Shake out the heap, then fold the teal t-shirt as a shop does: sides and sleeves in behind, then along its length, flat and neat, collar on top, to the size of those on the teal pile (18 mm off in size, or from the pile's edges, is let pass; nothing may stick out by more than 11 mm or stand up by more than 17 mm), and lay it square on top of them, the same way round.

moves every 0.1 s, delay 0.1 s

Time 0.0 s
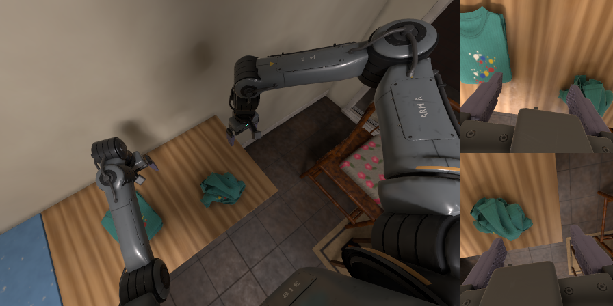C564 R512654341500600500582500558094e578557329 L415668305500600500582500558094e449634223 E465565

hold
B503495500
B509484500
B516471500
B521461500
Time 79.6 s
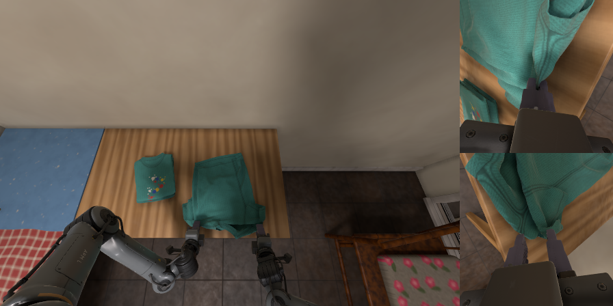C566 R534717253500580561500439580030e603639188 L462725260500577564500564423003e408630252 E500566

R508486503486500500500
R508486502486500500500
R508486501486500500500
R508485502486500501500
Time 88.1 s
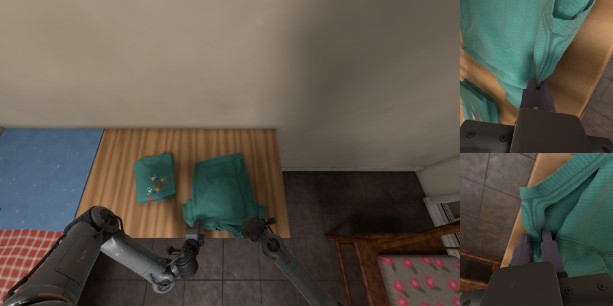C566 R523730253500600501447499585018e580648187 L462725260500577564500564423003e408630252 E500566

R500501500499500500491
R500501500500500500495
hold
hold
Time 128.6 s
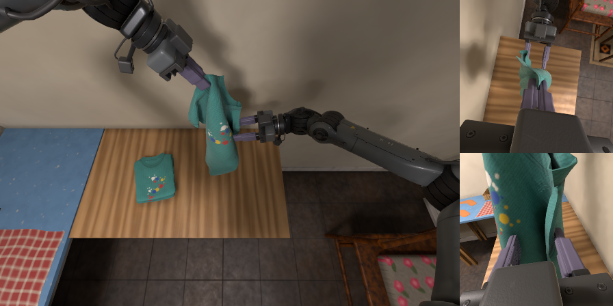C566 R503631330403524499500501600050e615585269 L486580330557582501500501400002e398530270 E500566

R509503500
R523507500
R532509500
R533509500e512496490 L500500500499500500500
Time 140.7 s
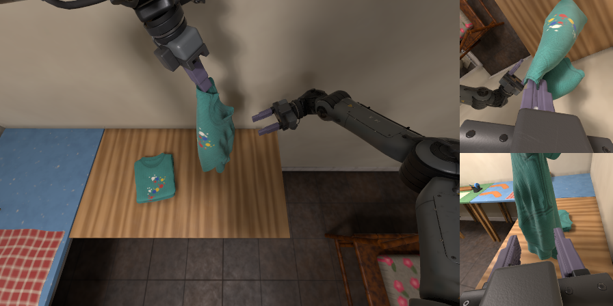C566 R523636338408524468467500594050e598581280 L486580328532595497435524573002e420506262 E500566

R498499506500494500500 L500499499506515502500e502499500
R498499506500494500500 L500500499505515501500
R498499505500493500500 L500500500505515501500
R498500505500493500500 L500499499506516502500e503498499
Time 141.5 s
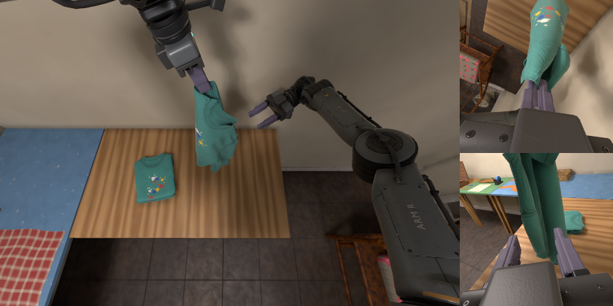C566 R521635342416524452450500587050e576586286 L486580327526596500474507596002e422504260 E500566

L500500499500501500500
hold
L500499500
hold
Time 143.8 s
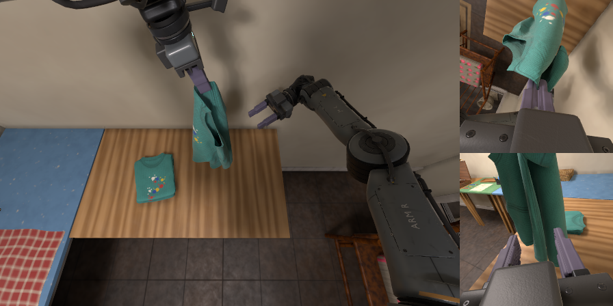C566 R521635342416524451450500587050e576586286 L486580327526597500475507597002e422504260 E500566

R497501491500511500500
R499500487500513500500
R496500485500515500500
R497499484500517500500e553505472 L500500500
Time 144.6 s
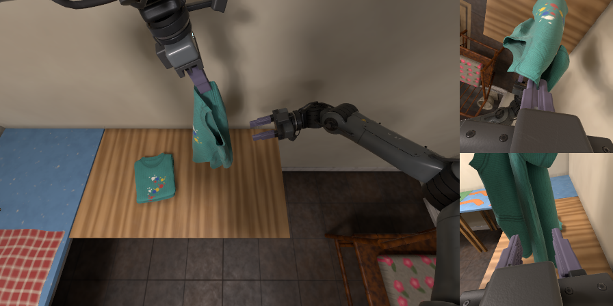C566 R519635330403524494494500600045e618587265 L486580327526596500475507597002e422504260 E500566

R498500485500517500500
R499499485500517500500
R499500485500517500500
R496499485500516500500
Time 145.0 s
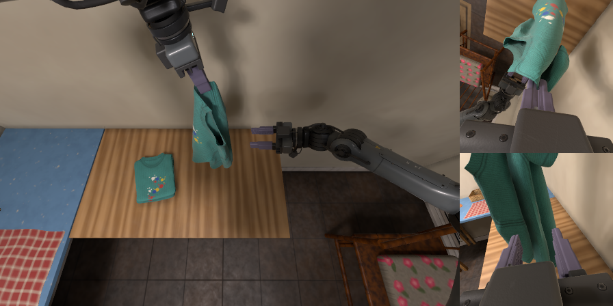C566 R518635323405525519520500598045e629590252 L486580327526596500475507597002e422504260 E500566

R491498483500515501500
R487497481500515501500
R486498480500515500500
R486497481501515500500
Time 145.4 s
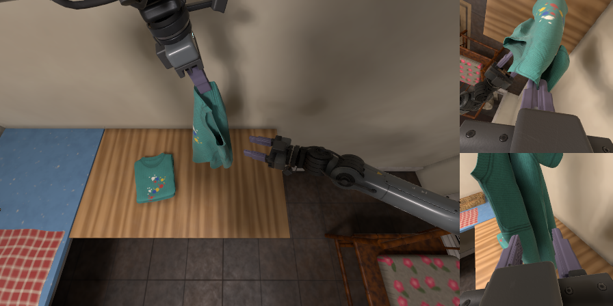C566 R513634315412524541542500591045e633593244 L486580327526596500475507597002e422504260 E500566

R487497481500515500500
R487497480500514500500
R486497480500514500500e493517500
R486497480500515500500e488523502
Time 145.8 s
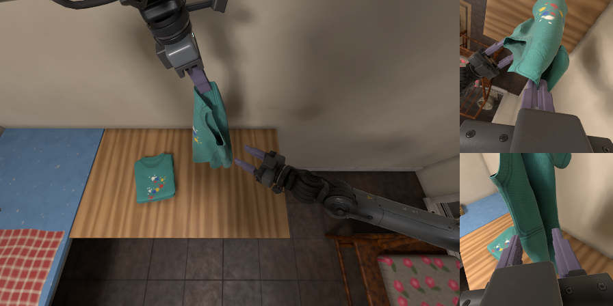C566 R507632306423524560561500579045e631599242 L486580327526596500475507597002e422504260 E500566

R487497480501515500500
R491498484500512500500
R496500492499506500500
R499500499500502500500
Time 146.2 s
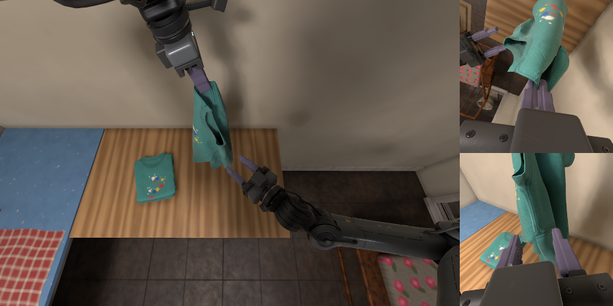C566 R503631299435525571574500567045e626609242 L486580327526597500475507597002e422504260 E500566

hold
hold
hold
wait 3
R497501504500504500500
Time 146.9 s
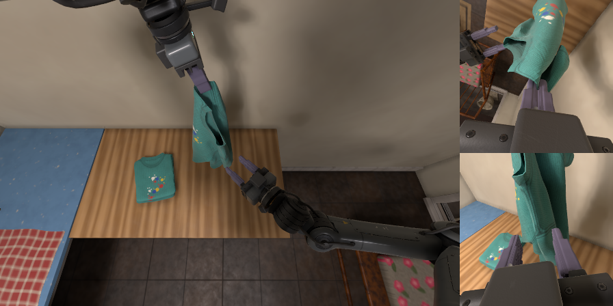C566 R503631300435524572574500567045e625610242 L486580327526597500475507597002e422504260 E500566

R494502508500508500500
R493503509500509500500
R494503509501509500500
R494503509501509500500
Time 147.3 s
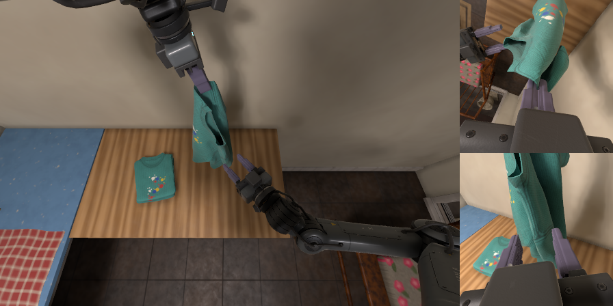C566 R501632303443524579581500559045e616620243 L486580327526597500475507597002e422504260 E500566

R493504509500509500500
R493504511
R492504513500502500500
R493503514e492498511
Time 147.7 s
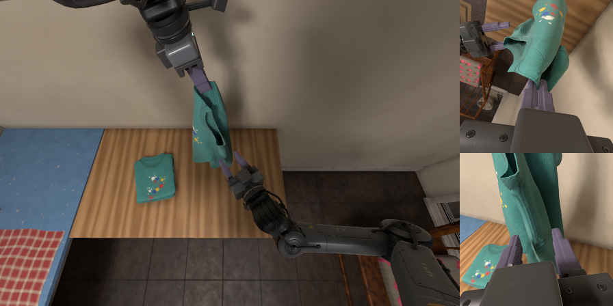C566 R498634307451524584586500551045e607626245 L486580327526597500475507597002e422504260 E500566

R492503512
R496502508
hold
R500500500
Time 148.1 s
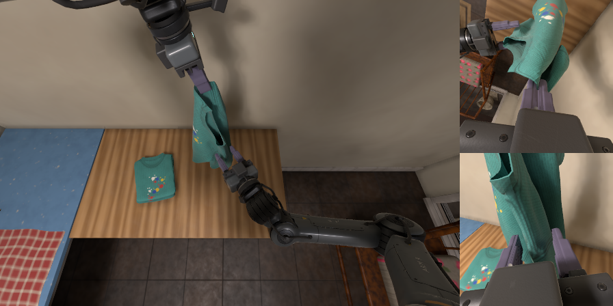C566 R495636312451524584587500550045e606625248 L486580327526597500475507597002e422504260 E500566

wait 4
R500500500500500500460
R500500500500500500460
R500500500500500500460
hold
hold
R500500500500500500468
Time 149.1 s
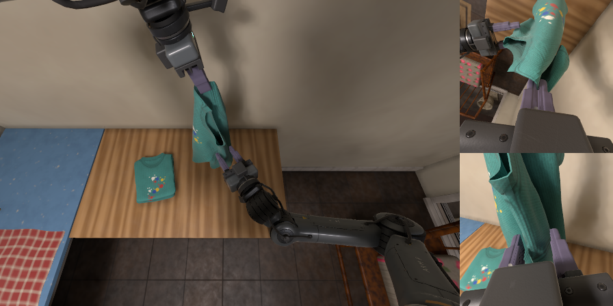C566 R495636312451524584587500550025e606625248 L486580327526597500475507597002e422504260 E500566

hold
hold
hold
hold
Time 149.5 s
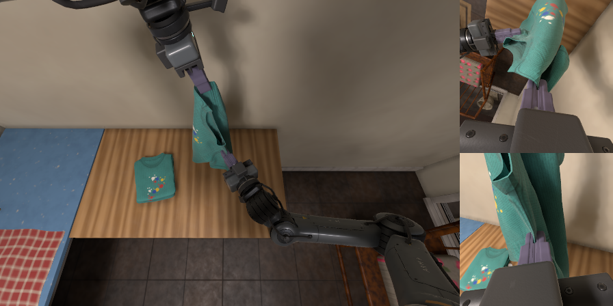C566 R495636312451524584587500550002e606625248 L486580327526597500475507597002e422504260 E500566

hold
hold
hold
R503497502498496498500 L499500501498492500500
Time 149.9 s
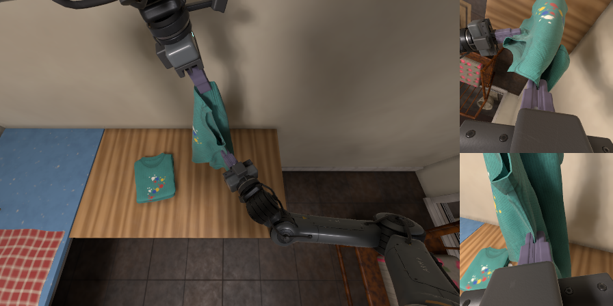C566 R495636312451524584587500550002e606625248 L486580327526597500475507597002e422504260 E500566

R507494503497493497500 L498501501496485500500
R510493504496492496500 L498502502496483500500
R509495503496492496500 L497502501496483500500
R510494504496492496500 L497501501495483500500
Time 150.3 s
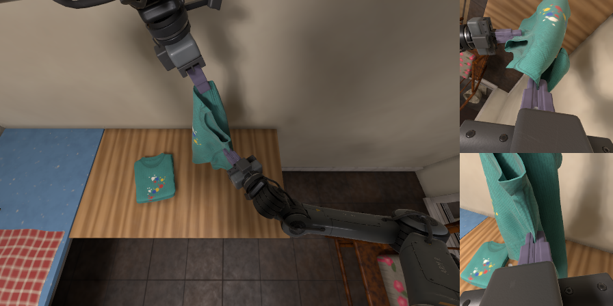C566 R498633313445530578581498558002e616614250 L485581328526596500455512589002e420506262 E500566

R509494503496492496500 L497501501495482500500
R509494503496492495500 L497501501495482500500
R509495503496491495500 L497502501495483500500
R510495504496492496500 L497502502496483500500
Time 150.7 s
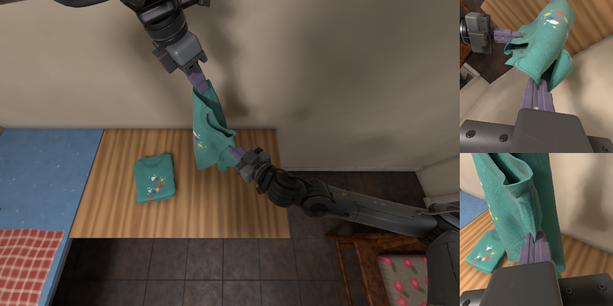C566 R502630315438538569574497567002e624602252 L483582328526596500433518572002e419508263 E500566

R510495504496492496500 L497501501496483501500
R509494503496492496500 L497502501495483501500
R509494503496492495500 L498502501495483500500
R509495503496492495500 L497501501495482500500
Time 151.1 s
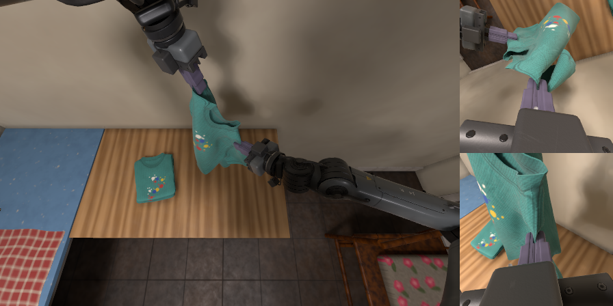C566 R506628316433546559565497576002e627593253 L482582329526597500417522550002e418510265 E500566

R510494503496492496500 L497501501495482500500
R510494503496492496500 L497502501495483500500
R510494503496492496500 L497502501496483500500
R510494503496492496500 L497501501496483500500
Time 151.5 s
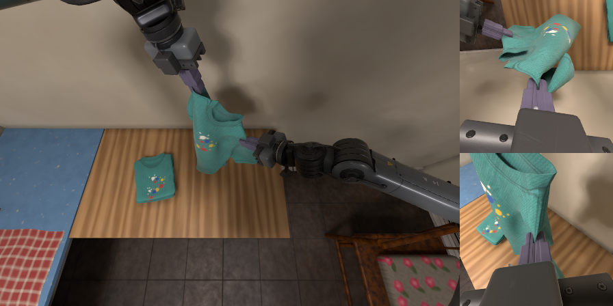C566 R511625317430553548555497584002e629587253 L481583329526597500406525524002e416513266 E500566

R509493503496492496500 L498501501495483500500
R510494504496492496500 L497502502495483500500
R509494504496492495500 L497502502496483500500
R507492505498494494500 L496502502496483500500
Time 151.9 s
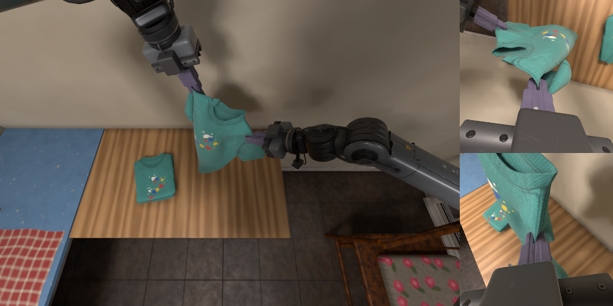C566 R516623319429560535544500590002e629582256 L479584330526597500403526497002e415515268 E500566

R505489507499496493500 L495503503497483500500
R504488508499496492500 L495503504497483499500e494504500
R503488508500495491500e489483516 L496503505497483499500
R504488509500496491500e489482515 L495503505497483499500
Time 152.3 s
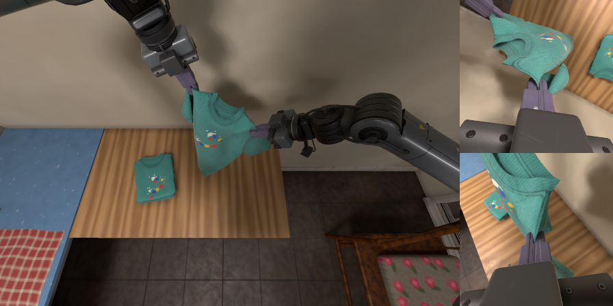C566 R518618322434569529537497593002e625576261 L477585331526596502408526470002e413517269 E500566

R505489509500496491500e489482514 L495503504497483499500
R504489508499496492500e488484514 L495504504497482500500
R504488508499496492500 L495503504498483500500
R504488508500496491500 L495503504498483499500
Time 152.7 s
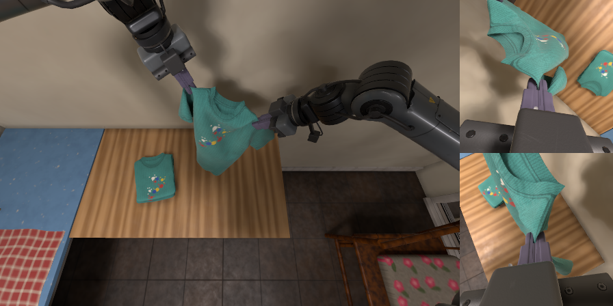C566 R520613326441577525531493595002e620569267 L475587333526596505420525446002e410519269 E500566

R505489508500496491500 L495504504497483499500
R505488509500496492500 L495504504497483499500
R505488509500496492500e485479510 L495503504497483499500
R504488508499496491500e485473509 L494504504497483499500
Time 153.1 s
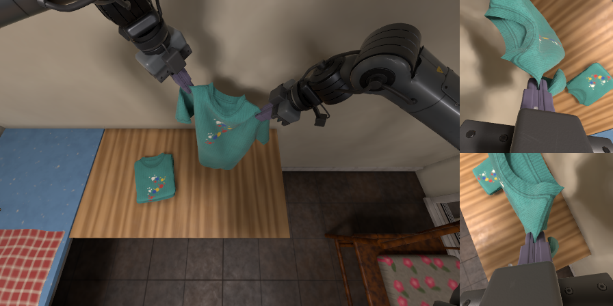C566 R522608330450584521524490597002e614561272 L473588335526596508437523425002e408522270 E500566

R505488509500496491500e484469507 L495503505497483499500
R505488509500496492500e486469504 L495503504498483500500
R505488508500496492500e485470503 L495503504498483500500
R505488508500496492500e482471503 L494504504497483499500
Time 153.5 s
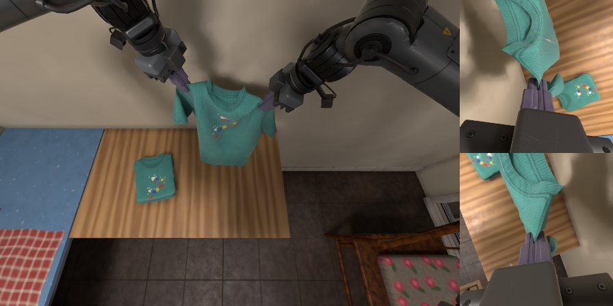C566 R524602333460590518516488598002e607547275 L471590337524596511459520411002e407524271 E500566

R505488509499496491500e480471503 L494504504497483499500e500499499
R505488509499496491500e478471502 L495503504497483499500e501495498
R504488509500496492500e478472500 L495503504497483499500e501498499
R505488509500496492500e477473499 L495504504497483499500
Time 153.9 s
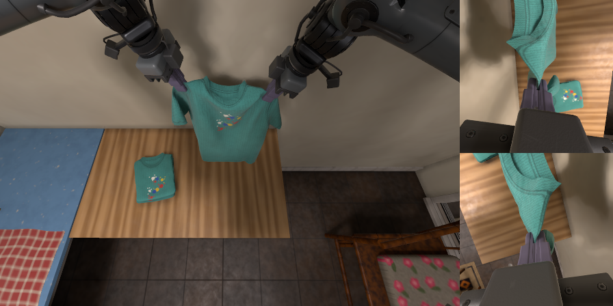C566 R526597337472595515508487599002e597534275 L468591339522597512485516402002e407524271 E500566

R505488508500496492500e477476499 L495503504498484500500
R503492505500498495500e486485499 L497501503499490500500
hold
hold
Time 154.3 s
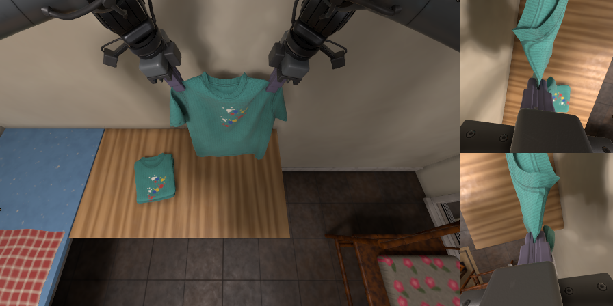C566 R528593340480597514503487599002e591528275 L467593340520597514503513401002e407525271 E500566

hold
hold
hold
hold
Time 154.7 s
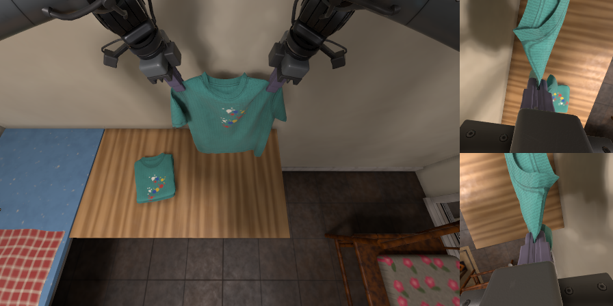C566 R528593340479597514503487599002e591528275 L467593340520597514503513401002e407525271 E500566

hold
hold
R502505503500499495500e488493500 L498505502500500505500
R504510505500499490500e477487501 L496510505500500510500e521493504
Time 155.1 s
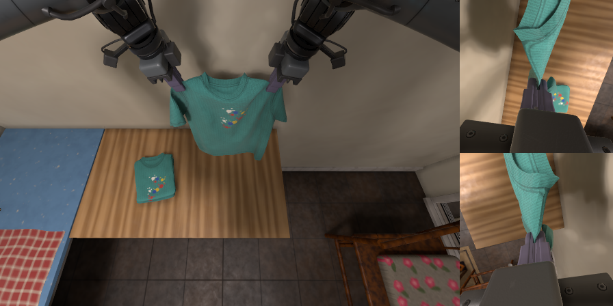C566 R528593340480597514503487599002e589526275 L466593340520597514503514401002e408524272 E500566

R504510506501500489500e473486501 L495511506500500511500e525489503
R504509506501500489500e474488501 L495510505500500510500e523492503
R503506504e483494501 L497506503500500507500
R501502501500499498500 L499502501
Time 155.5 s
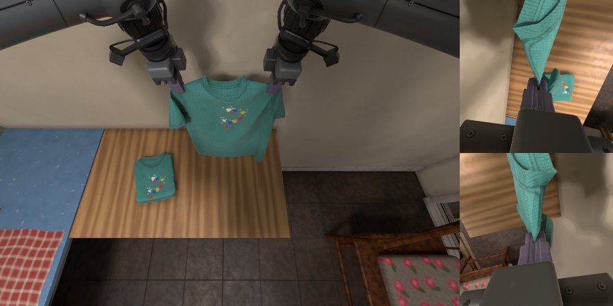C566 R529598343496599514500486599002e579522275 L465598342504599513501513401002e418521273 E500566

hold
R500499500500500500500
hold
R500497500 L500497500
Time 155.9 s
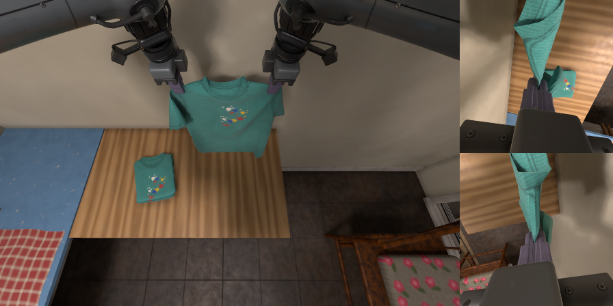C566 R530598343496599514500486599002e579522275 L464598343503599514500514401002e418521273 E500566

R499475500e491483491 L500474500
R499456500e485473485 L500455500e513475486
R500507501e499499500 L500507501e501496498
R501572500e513531518 L500572500e487528516
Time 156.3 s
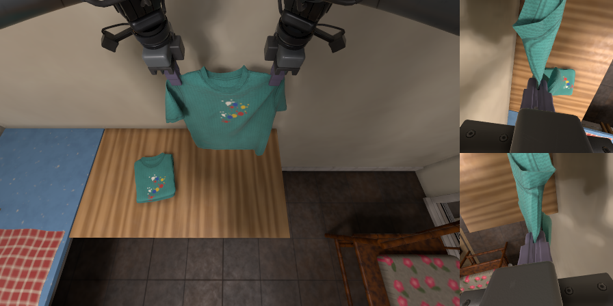C566 R529587343496599515500485599002e576517273 L465587343504599515500515401002e420517271 E500566

R501527497e506512506 L500527497e494511505
R500440500e489474485 L500441500e511474484
R499470503e494487493 L500470503
R500560499e510527516 L500560499
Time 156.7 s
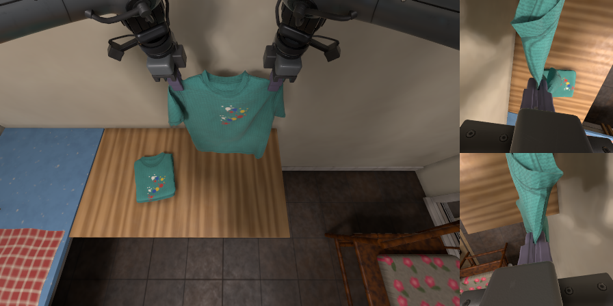C566 R529587343496599516500484599002e576517272 L465587343504599515500515401002e420516270 E500566

R501563496 L500563497e486532517
R500496500 L501496500e496503501
R500468502 L500468502e502487493
R500484499 L499484500e502492495
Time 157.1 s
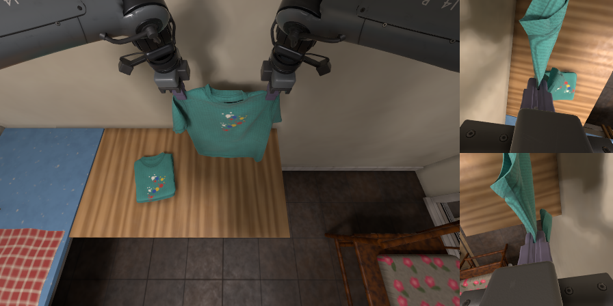C566 R530599343496599515500485599002e579520274 L465599343504599514500514401002e418520273 E500566

hold
hold
L501500500
hold
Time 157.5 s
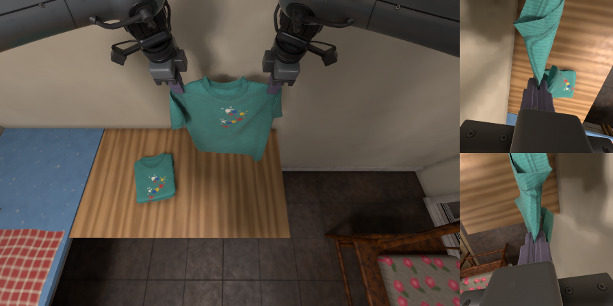C566 R530598343496599514500486599002e578520274 L464598343503599514500514401002e418520273 E500566

hold
hold
hold
hold
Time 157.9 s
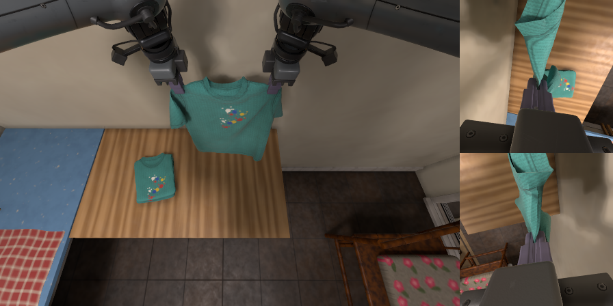C566 R530598343496599514500486599002e578520274 L464598343503599514500514401002e418520273 E500566

R500502510502500500500 L499502510502506501500
R499505520503500500500 L499505520504514503500
R499506523504500500500 L499506523505516503500
R499506523504500500500 L499505523505516503500
